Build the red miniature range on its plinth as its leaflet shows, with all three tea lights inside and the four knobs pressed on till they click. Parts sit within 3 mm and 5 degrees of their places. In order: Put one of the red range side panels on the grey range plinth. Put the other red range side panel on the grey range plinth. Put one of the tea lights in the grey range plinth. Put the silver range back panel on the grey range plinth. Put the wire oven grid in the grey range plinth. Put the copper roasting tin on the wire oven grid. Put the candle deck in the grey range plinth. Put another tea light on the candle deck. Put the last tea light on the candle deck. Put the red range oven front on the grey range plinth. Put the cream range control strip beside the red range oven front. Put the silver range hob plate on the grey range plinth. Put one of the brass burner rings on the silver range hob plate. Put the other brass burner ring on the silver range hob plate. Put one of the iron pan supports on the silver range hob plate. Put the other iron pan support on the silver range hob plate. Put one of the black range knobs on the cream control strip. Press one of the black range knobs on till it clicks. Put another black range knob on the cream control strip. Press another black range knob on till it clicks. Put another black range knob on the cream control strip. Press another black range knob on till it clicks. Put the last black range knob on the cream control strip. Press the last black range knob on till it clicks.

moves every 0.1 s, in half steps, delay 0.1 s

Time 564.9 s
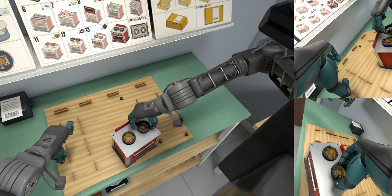C552 R510659341498600501401498512046t515510624i524570626m506571625r490542560e616596378 L452645313504597526489526404032t515486608i515421609m506457574r490460566e433581193

R500500500
hold
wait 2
R499506502502498501500
R499512504500498503500
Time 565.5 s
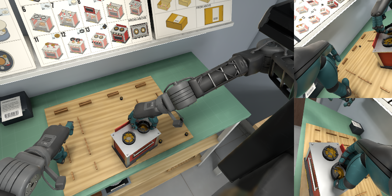C552 R510659341498600501401498512046t515510624i524570626m506571625r490542560e616596378 L452645313504597526489526404032t515486608i515421609m506457574r490460566e433581193

R500516503500498503500
R500516500
R501514498
R501510498
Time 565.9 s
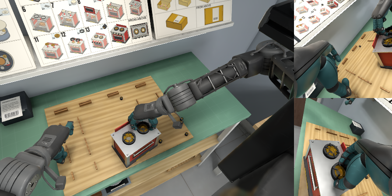C552 R510663341496600501401496511046t515510624i524570626m506571625r490542560e617598377 L452645313504597526489526404032t515486608i515421609m506457574r490460566e433581193

Rt501506500i499497499m500496499
R500502500
hold
hold
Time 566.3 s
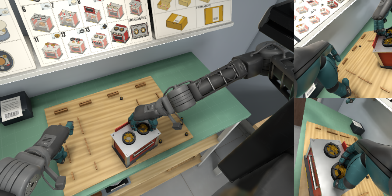C552 R510663341496600501401496511046t515509624i523570625m506571625r490542560e617599377 L452645313504597526489526404032t515486608i515421609m506457574r490460566e433581193

Rt500505501i500498500m500498500
Rt500502500i500499500m500499500
Rt500499500i500501500m500501500
Rt500497500i500503500m500503500
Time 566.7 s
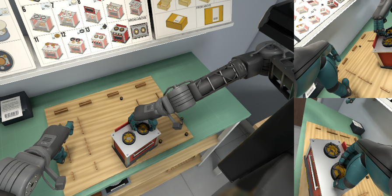C552 R510663341497600501401496511048t515509624i524571625m506572626r490542560e617599377 L452645313504597526489526404032t515486608i515421609m506457574r490460566e433581193

Rt500495500i500505500m500505500
Rt500491500i500514500m500514500r500499503
Rr500499504
Rr500499504
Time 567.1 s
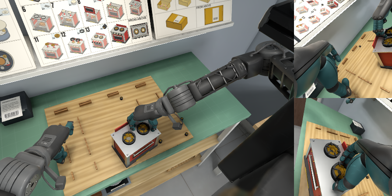C552 R510663341497600501401496511068t515501624i524583626m506584626r490541563e617599377 L452645313504597526489526404032t515486608i515421609m506457574r490460566e433581193

Rt500501500r500500503
Rt500506500m500500499
hold
Rt500506500
Ri500498500m500499500
Rt500504500m500498500r500500498
Rt500504500r500500497 Lt501502503i500497505m500500504
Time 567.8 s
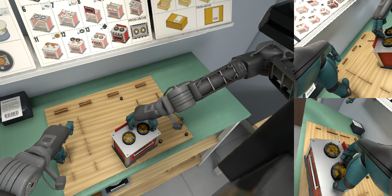C552 R510663341497600501401496511063t515506624i524584625m506584625r490541565e617599377 L452645313504597526489526404032t515486608i515421609m506457574r490460566e433581193

Rt500504500 Lt503508511i502489513m499498521
Rt500504500r500500497 Lt500517514i505480514m498478541
Lt499522510i507480508m500445543
Lt498517504i505491503m501448526
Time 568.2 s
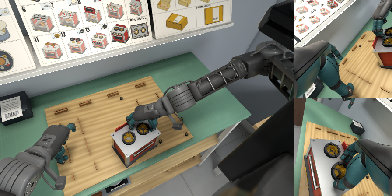C552 R510663341497600501401497511059t515509624i524584625m506583625r490541561e617599377 L452645313504597526489526404073t516503623i520398625m504432619r490460566e433581193

Rt500503500r500501499 Lt500508500i504498500m502466507
Lt499503500i502499500m501484500
hold
R500498500t500497500i500502500m500502500r500499505
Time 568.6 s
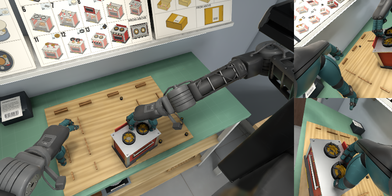C552 R510663341497600501401497511058t515511624i524584625m506583625r490542560e617599377 L452645313504597526489526404096t515512623i524395624m506395626r490460566e433581193

R500484500
R502464501t500497500r500499504
R519448509
R537446517
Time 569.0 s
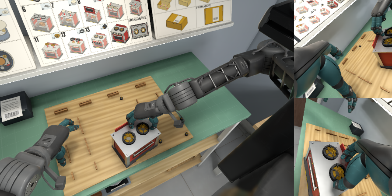C552 R511657341496600501401496511063t515508624i524586625m506585625r490540565e619595378 L452645313504597526489526404096t515512623i524395624m506394626r490460566e433581193

R546458521e556462498
R541474518
R525488510
R509496504
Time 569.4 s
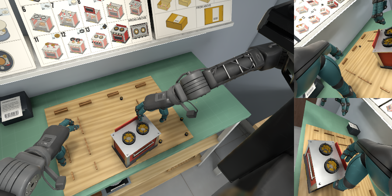C552 R519651345496600502401496511063t515508624i524586625m506585625r490540566e629590377 L452645313504597526489526404096t515512623i524395624m506394626r490460566e433581192

hold
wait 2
Rt500498500i499503500m500497499
Rt500493501i497507501m499483492
Rt500486500i495515500m499463471
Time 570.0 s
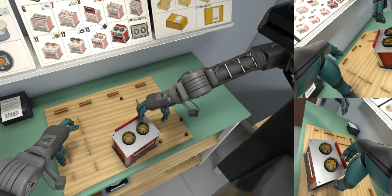C552 R519651345497600501401496511064t515506624i523588626m506583624r490540566e629590377 L452645313504597526489526404096t515512623i524395624m506394626r490460566e433581192

Rt500486499i494515498m500465457
Rt501493499i495507498m501481466
Rt501494499i497505498m501495484
Rt500496499i498502499m500498493
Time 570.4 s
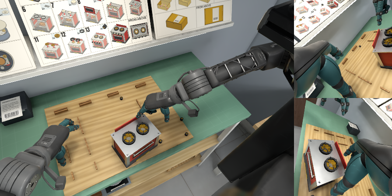C552 R519651345497600501401496511066t515492624i516603624m506544580r490540566e629590377 L452645313504597526489526404096t515512623i524395624m506394626r490460566e433581192

Ri499501500m500500495
hold
R505504504499502502500t500514501i500483502 L509502501500504500500t500491502i500504501m500505500
R512508507499510502500t500517501i500489501 L526504504499510502500
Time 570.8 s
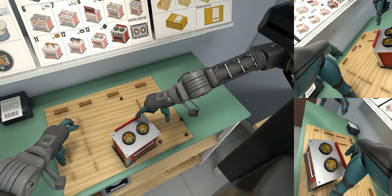C552 R519651345496600501401496511070t515489623i515604624m506544575r490540566e629590377 L452645313504597526489526404096t515512623i524395625m506394626r490460566e433581193

R524516515499518502500t500514501i500488500 L552508511495518504500t500493501i500506501m500504500
R533524522498526503500t500513500i500490500 L573510516492528504500t500496500i500505500m500504500
R542532528498532503500t500514500i500488500 L589512520492534504500i500504500m500504500
R544532527496536505500t500513500i500489500 L598514522492536504500t500497500i500503500m500504500
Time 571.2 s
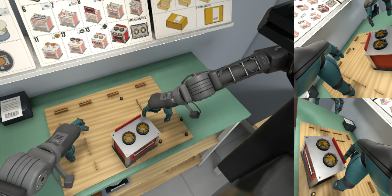C552 R524655349494600500403495525039t515510625i515585626m506544575r490540566e637593374 L463647315506598521474522406085t515502625i524403626m506401626r490460566e431592198

R544532527496538505500t500510500i500488500 L601514521491536506500t500497500i500504500m500504500
R545534530496538505500t500509500i500488500 L601514521491538506500t500497500i500504500m500505500
R546534529498536503500t500501500i500498500 L599514520491538506500t500497500i500504500m500505500
R546534529498536503500t500503499i500495499m500500498r500500499 L599516520491538506500t500497500i500504500m500505500
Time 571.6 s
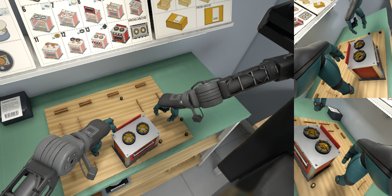C552 R532660354491600500412492547020t515522625i515572626m506544574r490540566e644596370 L481650319506599515452516414077t515499625i524407626m506406626r490460566e431605209

R544532527498538503500t500502500i500496500m501500500r500500501e531504481 L599514520491536506500t500497500i500504500m500505500e512558595
R543532529498538506500t500504500m500500501e527502483 L595512520491534506500t500497500i500504500m500505500
R543532529498536506500t500501500i500499500m500500501 L581510517492530504500t500497500i500504500m500505500
R546534529496536505500t500504499i500495499m500500498r500500498 L563510512493524502500t500497500i500504500m500505500
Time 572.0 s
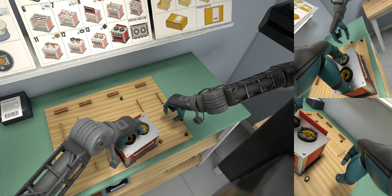C552 R542668360487599501430490570015t515526624i515567626m506544574r490540566e652598365 L503653323505600506429508430067t515495625i524413626m506413626r490460566e434619232

R546534529498538503500t500501500i500497500m500500499r500500499 L540506507496514502500t500497500i500504500m500505500
R544534527498538503500t500503499i500496499m500500498r500500498 L516502505499506502500t500497500i500504500m500505500
R543534526496536505500t500500501i500502500m500500501r500500501 Lt500497500i500504500m500505500
R544534527496536505500 Lt500497500i500505500m500505500
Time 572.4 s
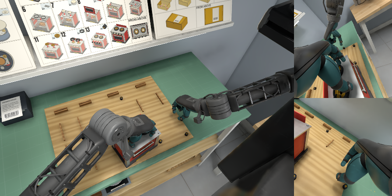C552 R551675366484599502451490587010t515528624i515563625m506544572r490540565e656599361 L510654324504600503423505437058t515491625i524418626m506419626r490460566e436622238

R544534527498536503500 Lt500496500i500505500m500505500
R541532525498536503500 Li500505500m500505500
R532534521498528503500 Lt500496500i500506500m500506500
R518536516499518502500 Lt500496500i500506500m500505500
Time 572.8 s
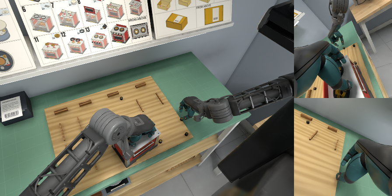C552 R560681371482598504474491596012t515528625i515566625m507544574r490540566e658600360 L510654324504600503423505437047t515487625i523424626m506426626r490460566e436622238

R505530506499508502500 Lt500496500i500506500m500506500
R500516503500504500500 Lt500495500i500506500m500506500
Lt500495500i500506500m500506500
Lt500494500i500506500m500506500
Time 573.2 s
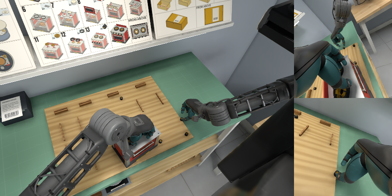C552 R562686373482598505480492598012t515528625i515566625m507544574r490540566e657602360 L510654324504600503423505437034t515482625i524432626m506434626r490460566e436622238

Lt500494500i500506500m500506500
Lt500494500i500506500m500506500
Lt500494500i500506500m500506500
Lt500493500i500506500m500506500
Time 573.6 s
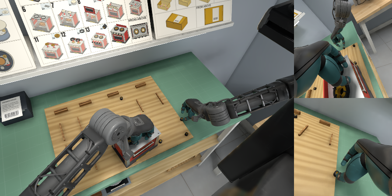C552 R561686373482598505480491598012t515528625i515566625m507544574r490540566e657602360 L510654324504600503423505437019t515475625i524440626m506441626r490460566e436622238

Lt500493500i500507500m500506500
Lt500493499i500507499m500506499
R498510499 Lt500493499i500505499
R496522499 Lt500494500
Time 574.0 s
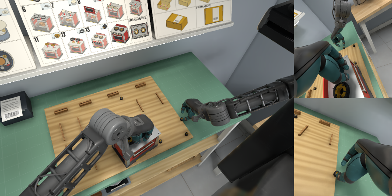C552 R561686373482598505480491598012t515528625i515566625m507544574r490540566e657602360 L510654324504600503423505437002t515466624i524448625m506449625r490460566e436622238

R496528499e488510506
R496524499502500501500e488508506 Lt500496500
R497520500 Lt500496500
R497518500 Lt500495498i499502499m500502499r500500499
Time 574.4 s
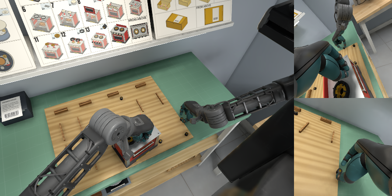C552 R560691373481598505480491598012t515528625i515566625m507544574r490540566e654605361 L510654324504600503423505437000t515461625i524449625m506450625r490460566e436622238

R499512502 Lt500493498i499504499m500503499r500500497
Rt501506499i500496500 Lt500495498i499503499m500502499
Lt500497499r500500497
R502510501500500500500t500506500i500496500 Lr500499498
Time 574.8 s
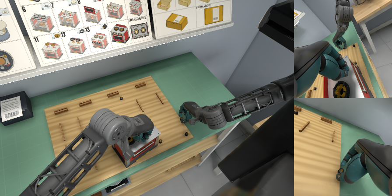C552 R560692373481598505480491598011t515528625i515564625m507544574r490540566e654605361 L510654324504600503423505437000t515459624i523450625m506450625r490460563e436622238

R502510501i500496500 Li500502500r500499498
Rt500506500i500496500
Rt501508499i501496500
Rt501508499i501496500
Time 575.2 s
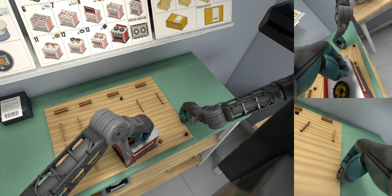C552 R560692373481598504480492598006t514530625i516559625m507544574r490540566e654605361 L510654324504600503423505437000t515460624i524450626m506451625r490459561e436622238

Rt501508499i500496500 Lt500496499
Rt501506498i500498499
Rt501509498i500495498m500500497r500500498
Ri501495498r500500497
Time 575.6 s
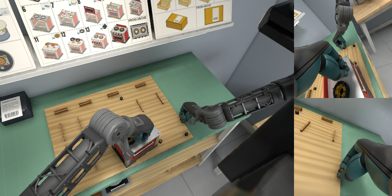C552 R560692373481598504480492598004t514531625i516558625m507544574r490540566e654605361 L510654324504600503423505437000t515460624i524451625m506451625r490459561e436622238

Rt501509498m500500497
Ri501494499m500500497r500500497
R502506504m500500497r500500497
R502500504i501494498m500500497
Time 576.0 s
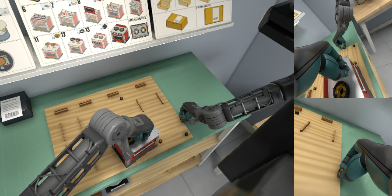C552 R560692373481598504480492598003t514532625i516558626m507544569r490540562e654605361 L510654324504600503423505437000t515460624i524451625m506451625r490459561e436622238

R503494502r500501498
R502490501
hold
hold
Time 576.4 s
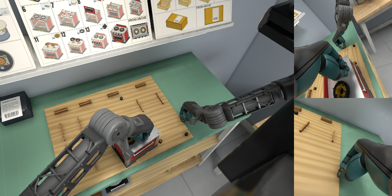C552 R560691373481598505480491598003t514533625i516558625m507544567r490541559e655604361 L510654324504600503423505437000t515460624i524451625m506451625r490459561e436622238

hold
R501484496503498500500
R501472488506496499500
R496474475512490497500
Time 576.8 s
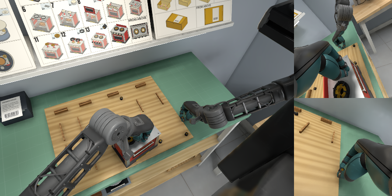C552 R560689373481598506479490597003t514533625i516558625m507544567r490541559e656603360 L510654324504600503423505437000t515460624i524451625m506451625r490459561e436622238

R488484462521484495500
R482490450528478493500
R482492447529476491500
R482492447530476492500
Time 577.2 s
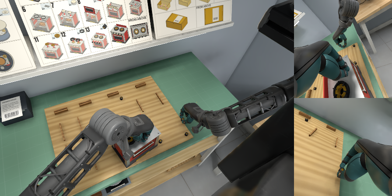C552 R558685365484597519467476591003t514533625i516558625m507544567r490541559e653608360 L510654324504600503423505437000t515460624i524451625m506451625r490459561e436622238

R483492445530476492500e473532503
R481492444530476492500e469534502
R482492447530476492500e470534500
R482494447530476492500e470536498
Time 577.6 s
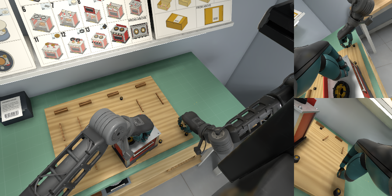C552 R554683355484592537451460578003t514533625i516558625m507544567r490541559e647615360 L510654324504600503423505437000t515460624i524451625m506451625r490459561e436622238

R482494447530474492500
R481494449530474492500
R481494449530476492500
R479494450530476492500
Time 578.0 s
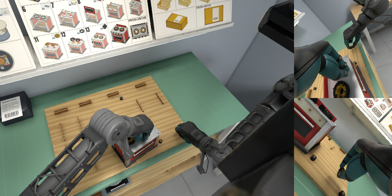C552 R551681345481583553436449557003t514533625i516558625m507544567r490541559e641622359 L510654324504600503423505437000t515460624i524451625m506451625r490459561e436622238

R475494452529476491500
R475494457529476491500e460524501
R471494459529476494500
R468494462529476494500
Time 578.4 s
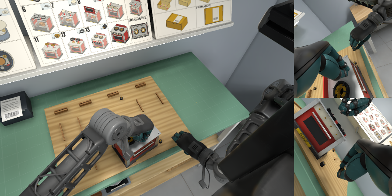C552 R545679335475571565425443534003t514533625i516558625m507544567r490541559e633628359 L510654324504600503423505437000t515460624i524451625m506451625r490459561e436622238

R467494461530476492500e483524485
R464494464530474492500e485522487
R463494466529474491500e475516494
R460494471530476492500e463510503
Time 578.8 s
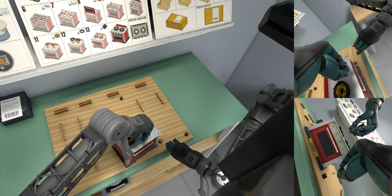C552 R538678328466558574419442508003t514533625i516558625m507544567r490541559e628632357 L510654324504600503423505437000t515460624i524451625m506451625r490459561e436622238

R457492471530476492500e460506503
R457494471530476492500e461504506
R458494472528474493500e462502507
R457494474528474493500e463498510
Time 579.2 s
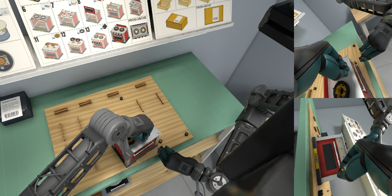C552 R530676323458545579416447485003t514533625i516558625m507544567r490541559e622633357 L510654324504600503423505437000t515460624i524451625m506451625r490459561e436622238

R458494472530476492500e461496509 L500500500
R458494472530476492500e460496508
R458494472530476492500e461494509
R457494474529474491500
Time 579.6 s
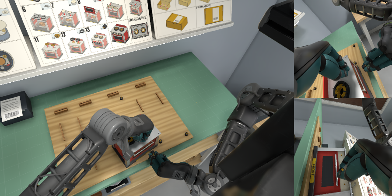C552 R520674316445529578419459458003t514533625i516558625m507544567r490541559e612633359 L510654324504600503423505437000t515460624i524451625m506451625r490459561e436622238

R459494475528476493500e475494507
R460494481526478494500e489498502
R463494486522480494500e490496503
R468496499515486496500
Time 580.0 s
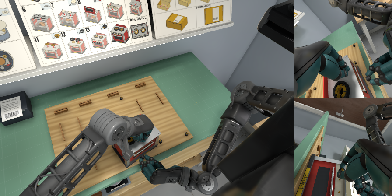C552 R511672311434517573426474438003t514533625i516558625m507544567r490541559e608632360 L510654324504600503423505437000t515460624i524451625m506451625r490459561e436622238

R475498511507494498500
R486498512503498500500
hold
hold
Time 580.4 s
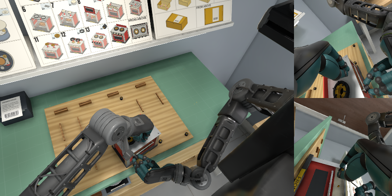C552 R506671313430514571428478434003t514533625i516558625m507544567r490541559e607630361 L510654324504600503423505437000t515460624i524451625m506451625r490459561e436622238

Rt500507498m500500499r499501499
hold
hold
hold
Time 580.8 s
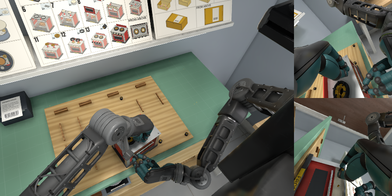C552 R507671313430514570428478434003t514533625i516558625m507544566r490542559e607630361 L510654324504600503423505437000t515460624i524451625m506451625r490459561e436622238

R499500502500504497500 L497514500
R498500503498506496500 L496528499
L494538498
R498498499498502499500 L493536500
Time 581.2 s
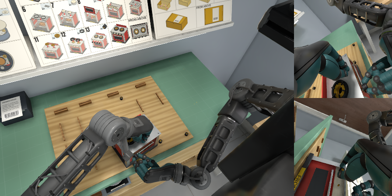C552 R506672313433516572426479436003t514533625i516558625m507544566r489542558e607631361 L509658324504600503423505437000t515460624i524451625m506451625r490459561e437623236

L494528501
R500500500 L497520500
L500514500
L501514498
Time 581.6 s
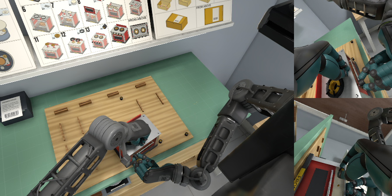C552 R506671313433516572426479436003t514533625i516558625m507544566r489542558e607631361 L508663324504600503423505437000t515460624i524451625m506451625r490459561e437624235

L501518498t500493498i499503499m500503499r500500499
L501522498498500499500t500493498r500499498
L503526500r500499498
L503530500i499502499m500502499r500499498
